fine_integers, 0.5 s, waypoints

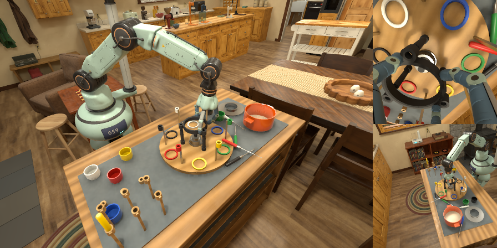R 518 295 148, -7 -6 -100, 99 -10 -6, 84, tips 0 -62 146, 10 12 142, -61 39 146. Base. Camera 973 -177 639, -62 49 -61, 65 75 -6
51850,29489,14768,-23207,-21062,1433,8418,0,-6207,14647,1003,1180,14231,-6146,3884,14609,0,0,0

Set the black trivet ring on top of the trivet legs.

51817,29508,13529,-23221,-21075,1523,6900,-100,-4614,14649,409,1127,14049,-3878,1817,14813,-8,1,1
